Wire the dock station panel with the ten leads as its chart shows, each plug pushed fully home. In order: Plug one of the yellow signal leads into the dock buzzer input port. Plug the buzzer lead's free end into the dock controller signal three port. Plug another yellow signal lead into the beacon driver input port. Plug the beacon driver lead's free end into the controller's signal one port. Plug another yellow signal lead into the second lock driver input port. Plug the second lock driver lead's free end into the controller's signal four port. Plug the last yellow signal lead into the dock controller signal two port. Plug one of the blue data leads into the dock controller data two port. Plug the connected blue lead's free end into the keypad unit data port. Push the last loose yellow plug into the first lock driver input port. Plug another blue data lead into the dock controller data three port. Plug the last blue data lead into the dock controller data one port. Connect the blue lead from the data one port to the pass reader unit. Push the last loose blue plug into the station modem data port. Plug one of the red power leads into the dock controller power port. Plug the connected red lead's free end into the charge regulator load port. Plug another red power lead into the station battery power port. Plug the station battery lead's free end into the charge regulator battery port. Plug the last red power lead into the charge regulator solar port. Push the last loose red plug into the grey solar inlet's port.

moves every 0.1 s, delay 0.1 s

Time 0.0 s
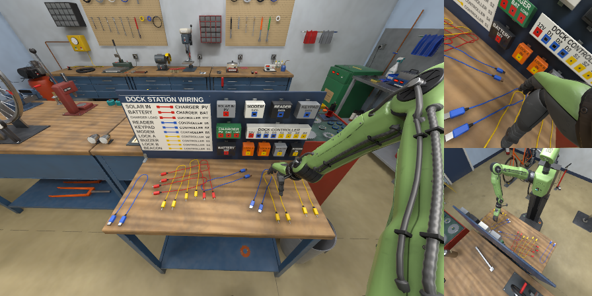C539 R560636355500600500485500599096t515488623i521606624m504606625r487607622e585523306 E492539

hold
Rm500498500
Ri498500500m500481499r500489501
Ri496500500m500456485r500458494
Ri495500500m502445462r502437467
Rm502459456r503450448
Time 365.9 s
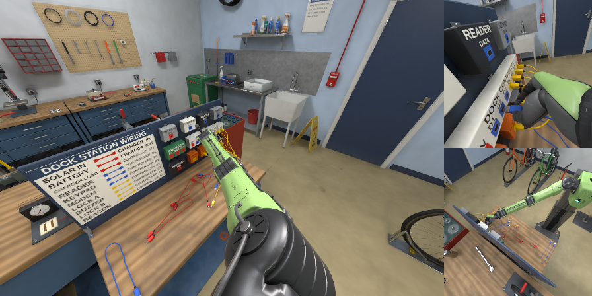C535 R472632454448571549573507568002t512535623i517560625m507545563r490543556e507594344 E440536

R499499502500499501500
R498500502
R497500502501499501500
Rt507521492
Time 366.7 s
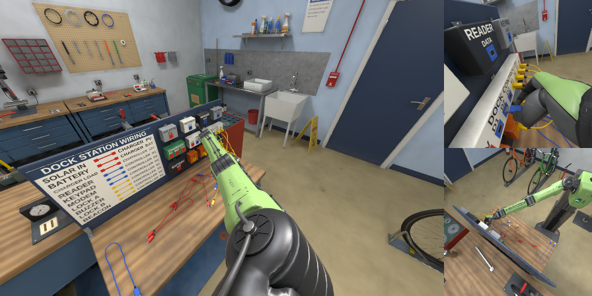C535 R471632456446570548572508569002t511535623i517559625m507545563r490543556e504591346 E440536

R498501499499506506500
R498501500500505506500
R498501501500503504500
R497501501500501503500
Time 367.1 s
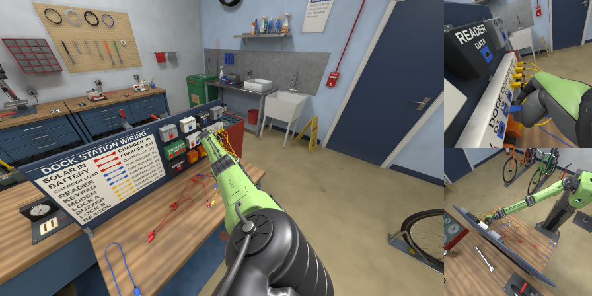C535 R471632456444566550575514565002t511535623i517559625m507545563r490543556e504592345 E440536

R496500501
hold
hold
hold
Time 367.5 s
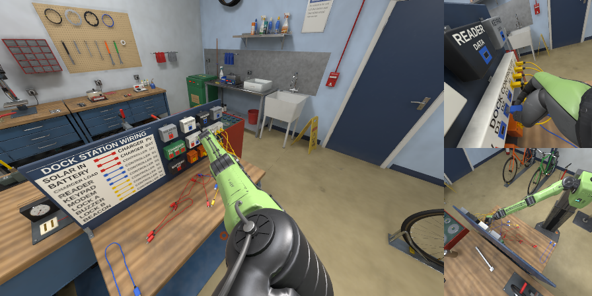C535 R470632456444565551575515564002t511535623i517560625m507545563r490543556e503591346 E440536

hold
R495500498497501500500t509529487i505469483
R493500495494502499500t510530486i506468482
R491500495494501499500t509533485i506465481
R490500495496500500500t508533484
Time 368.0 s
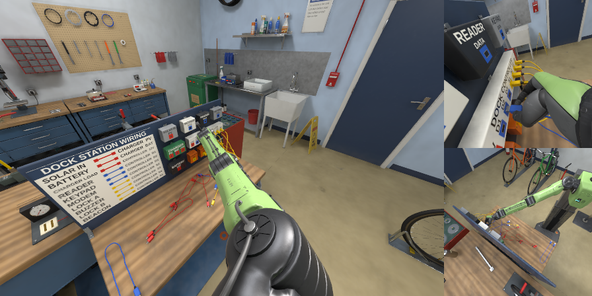C535 R470632455445568549576517562002t513535623i516559624m507545563r490543556e502590346 E440536

R491500497498500501500
R490500498
R488500499500498501500
R487500499501498502500
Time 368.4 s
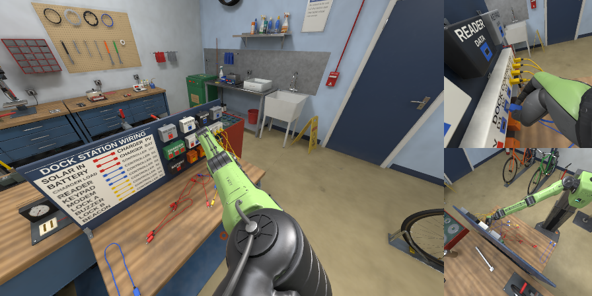C535 R469632453445569547577520561002t515536623i516560625m507545563r490543556e500589346 E440536

R486500499t505532484i507464480
R485500500501498502500
R484500500
R483500500501498502500t506533483i507465481
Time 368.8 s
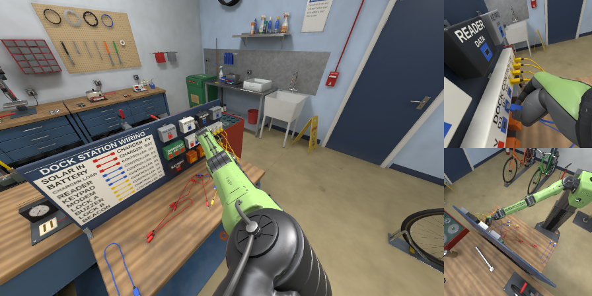C535 R468632454444568547576521561002t514536623i516561625m507545563r490543556e499588346 E440536

hold
hold
R492501503503497499500t506531484i507465482
R499502506505496497500t506529486i507467484
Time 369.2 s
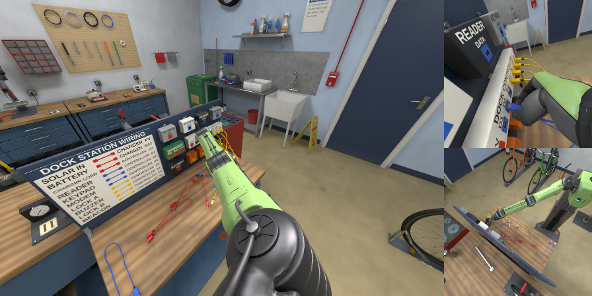C535 R467632454443567547576521561002t513537623i515562625m507545563r490543556e498588346 E440536

R501501504504498497500t505527487i506469485
R502501499502500498500t506526488i506471486
R503501496501501499500t506525489i505471487
R507501494501502499500i505472488
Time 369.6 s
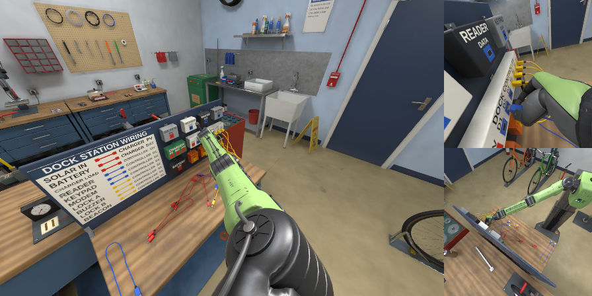C535 R471632455445567550576514564002t513537623i516561625m507545563r490543556e504592345 E440536

R510500492501503498500
R509498491502502498500t505525489i504473488
R504499495
R499501499500500500500t505524490
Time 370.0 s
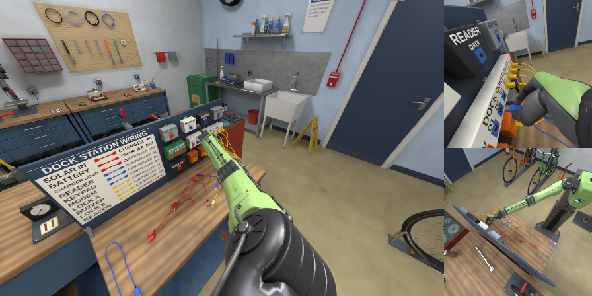C535 R474632452449567553578511561002t513536623i516561625m507545563r490543556e510598344 E440536

R496501500
hold
hold
hold
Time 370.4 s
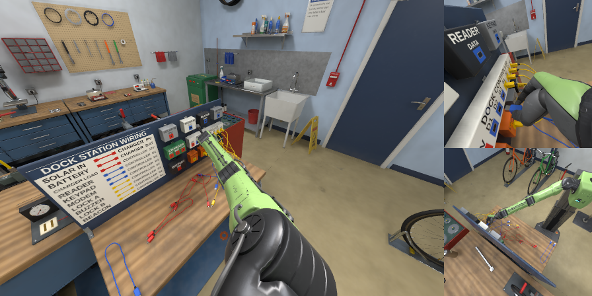C535 R474632451449568553578511561002t513536623i515560625m507545563r490543556e511598343 E440536

R507498498502499497500
R512498496503498494500
R509498497503495492500
R502498500503492491500
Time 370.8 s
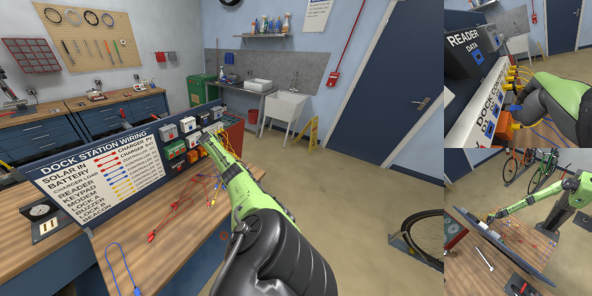C535 R477632450451569554578507563002t513536623i515560625m507545563r490543556e515600342 E440536

R494501503501493495500
R489503505499496499500i505474488
R491502503
R497500501500499500500
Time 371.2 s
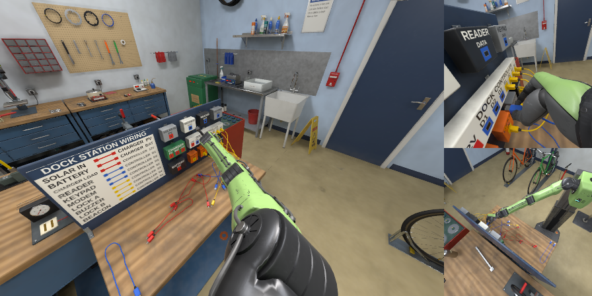C535 R475632451451571550572500570002t513536623i516560625m507545563r490543556e513599343 E440536

hold
hold
hold
R497499502498500500500
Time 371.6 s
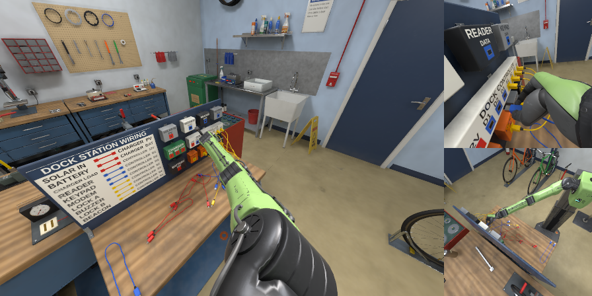C535 R474632452451571550571500570002t513536623i516560625m507545563r490543556e512599343 E440536

R495498504497500500500
R494498504498499501500
R496499504
R498499503500499501500
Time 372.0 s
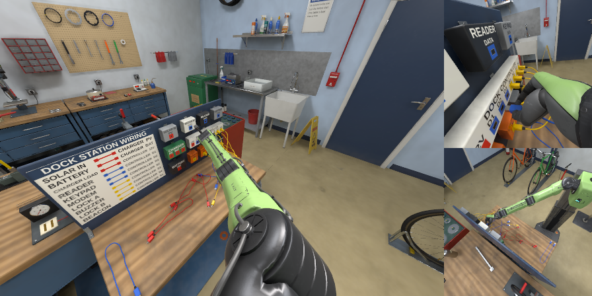C535 R473632453450573548571502571002t513536623i516560625m507545563r490543556e508596344 E440536

R498500503
R498500502500499500500
R498500502500499500500
hold
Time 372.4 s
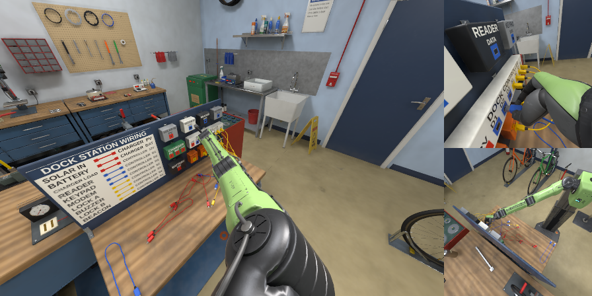C535 R471632455449572547570503572002t513536623i516560625m507545563r490543556e506593345 E440536

R499500500
hold
hold
hold
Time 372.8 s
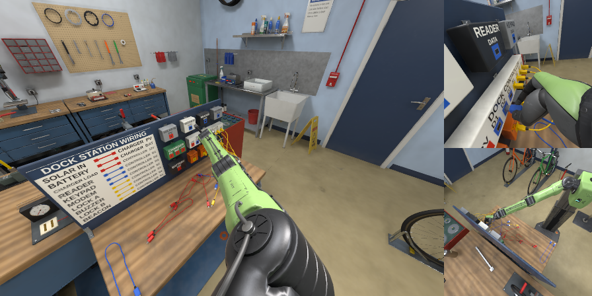C535 R471632455448572546569503572002t513536623i516560625m507545563r490543556e505593345 E440536

hold
R500500500501501502500
R500501500501503504500
R499501500
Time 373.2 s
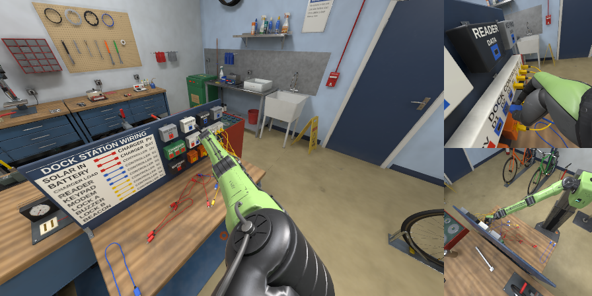C535 R471632455448571548570504571002t513536623i516560625m507545563r490543556e505593345 E440536

R498501500500501502500
R498500501501501502500
R498500501
Rt507524490
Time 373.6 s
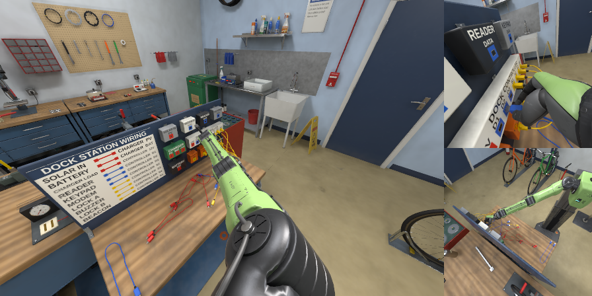C535 R471632455446568549571506570002t512536623i516560625m507545563r490543556e505594345 E440536

R497501501500500500500
hold
R498500501
hold
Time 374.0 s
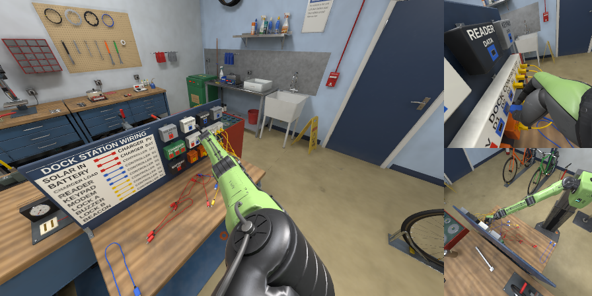C535 R471632455446568549571506570002t513536623i516560625m507545563r490543556e505593345 E440536

R498500501500501502500
R498501501499502503500
R497501501499502503500
hold
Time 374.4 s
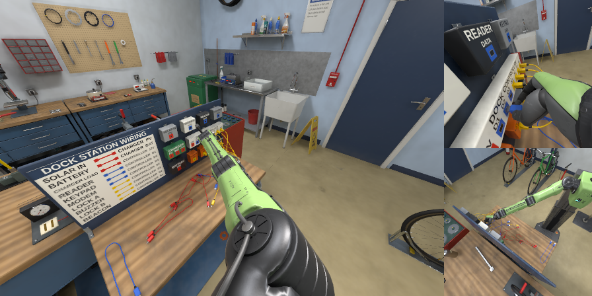C535 R470632455445567549572509568002t513536623i516560625m507545563r490543556e505593345 E440536

R497500501500500501500
hold
R497500501
hold
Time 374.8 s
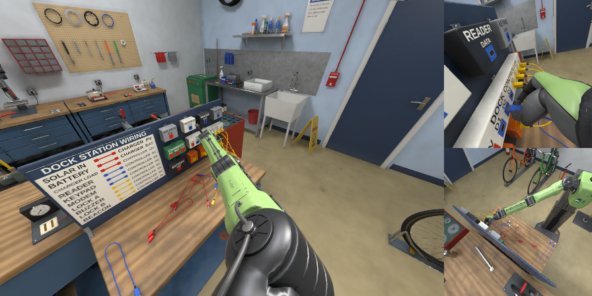C535 R470632455444567550573510568002t513536623i516560625m507545563r490543556e504592345 E440536

hold
hold
R494500496495500498500t508529487i505471486
R491499492491500496500t509533483i507467482
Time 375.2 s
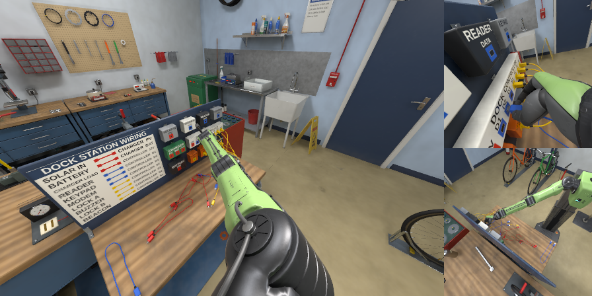C535 R470632455445567549573510568002t513536623i516561625m507545563r490543556e504592345 E440536

R491499493494500497500i507465481
R492500495498499499500t506532483
R492499495
R490499495500499501500
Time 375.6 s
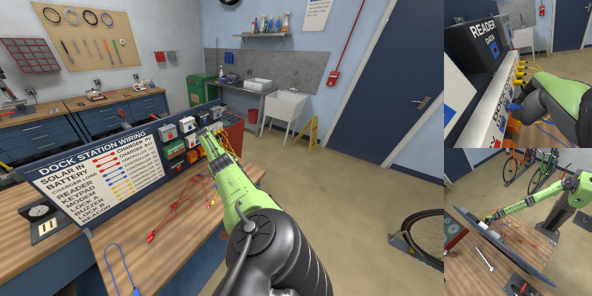C536 R469632453447572545573512567001t515537623i516562625m507545563r490543556e502590344 E440536

R488500496
R488500496500498501500
R487500497500498501500
R486500497500498502500
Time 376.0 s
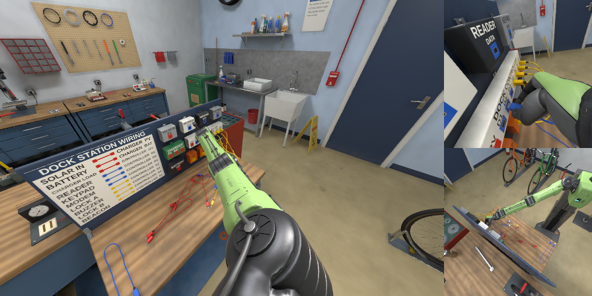C536 R468631453447572545573512567001t515538623i515563625m507545563r490543556e501590345 E440536

R485500497
R485500498500498502500t506529484i508462480
R485500498
hold
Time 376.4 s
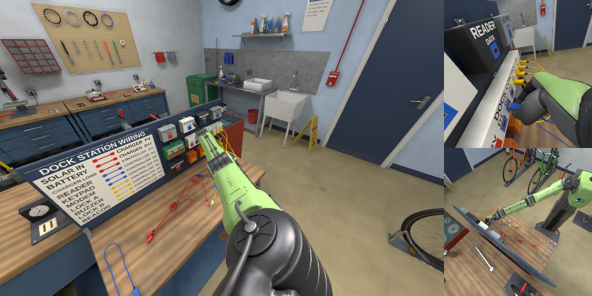C535 R467631454446571545573513567000t514539622i515564625m507545563r490543556e500590345 E440536

hold
Rt506529484
R486500498t505528485i507462481
R492500499501497498500t505526487i507464483
R497501500501496496500t504519492i505472490
R497501500500497497500t501507498i501491498
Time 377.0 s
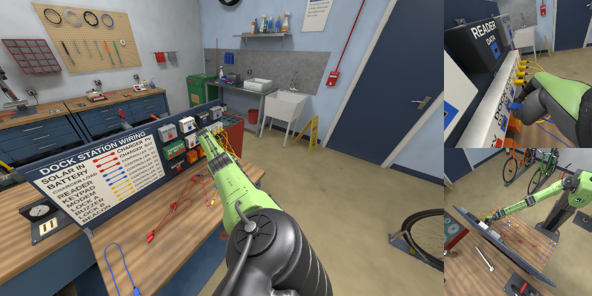C535 R468631454446571545572512568000t514539622i515564625m507545563r490543556e501590345 E440536

Rt500500499i500502500
Rt500499499i500503500
R497501500t500498500i500503500
Rt499496500i500503500
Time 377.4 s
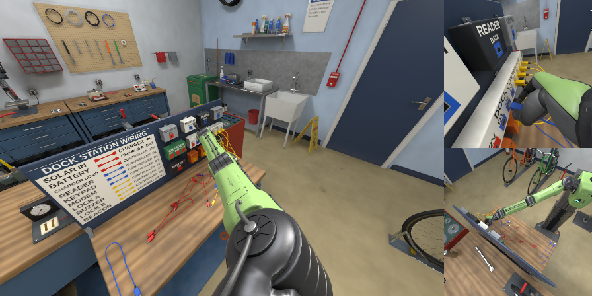C535 R469632454447573544571509570004t514538622i515568626m507545563r490543556e502590346 E440536

Rt500491501m500499505r500498504
Rt501491501m500499506r500497506
Rt501493502m500500506r500498508
Rt501496501i500497499m500500503
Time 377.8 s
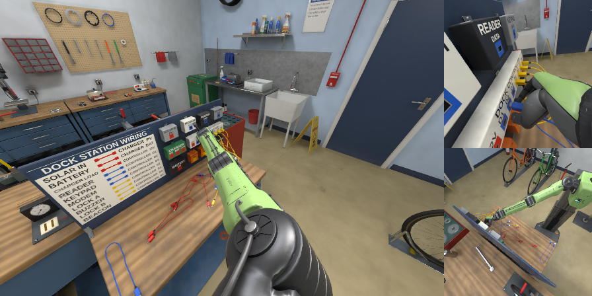C535 R469632454447573544571509570012t514530623i515571626m507544567r490541559e502589346 E440536

R499500500i500497500m500500502r500500504
Rm500500502
R499499499
Rm500500502
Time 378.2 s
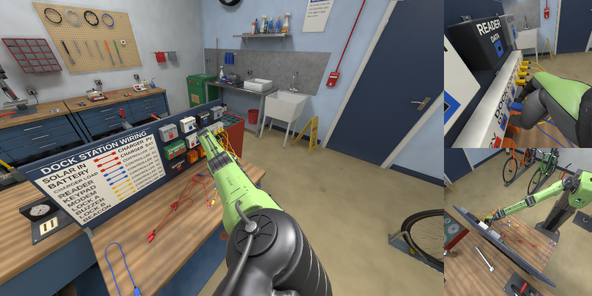C535 R468632454447573544571510570015t515527624i515569626m507544570r490540565e501589346 E440536

Ri500498499m499500502
R501500500501500500500m499500502
R502500500504501502500m500500502
R504500500508501504500i500498500
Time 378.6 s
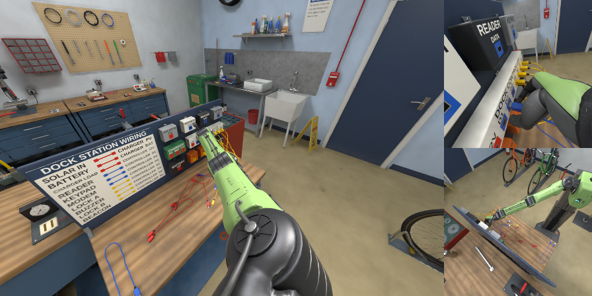C535 R469632454447573544571509570015t515526624i515568625m506544572r490540566e502590345 E440536

R505501500510500505500i500499500
R505502500510499506500t500502500i500497500m500500501
R504502500509498507500t501505499i501494499
R504502500508498507500t500502500i500498500
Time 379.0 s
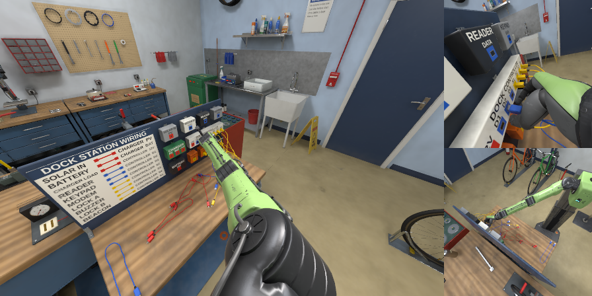C535 R470632455442562553571505571014t515527624i515567625m507544574r490540566e509598343 E440536

R502501500505498504500t501507498i501492498m500500499r500500499
Rt500499501i500502501m499500500r500500501
Rt501506499i501493498m500500499r500500499
Rt500500501i500499500m500500501r500500501
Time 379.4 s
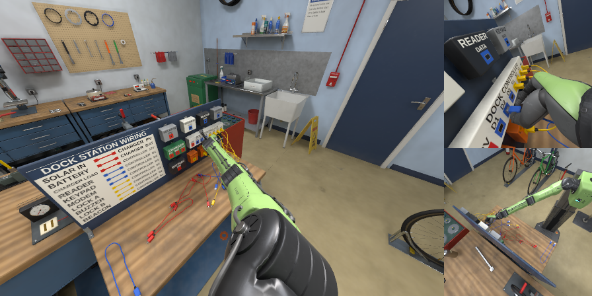C535 R471632455437554556568504573006t515531623i516561624m506544574r490540565e513600342 E440536

Rt501512497i502488496m500500498r500500498
Rt502521492i503480492m500500497r500500497
Rt502525490i504477490
Ri504477490m500500497r500500497
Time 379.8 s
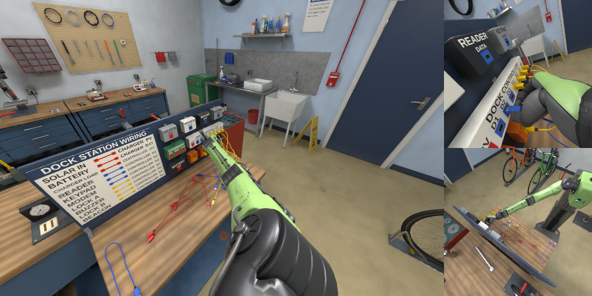C535 R471632455437554556568504573003t516534623i516559624m506544571r490540563e513600342 E440536

Rm500500497r500500497
Rm500500497
Ri502476489m500500497r500501497
hold
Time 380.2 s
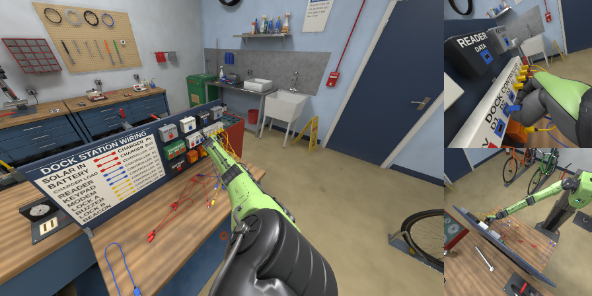C535 R471632455437554556569504573002t516534623i519559625m506544567r490540560e513600342 E440536

Rt503523491m500500497r500501497
hold
hold
Rm500501498r500501499
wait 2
R497499497500501503500t504530486i504469484r500501500
R496499494500502505500t505532484i505468482
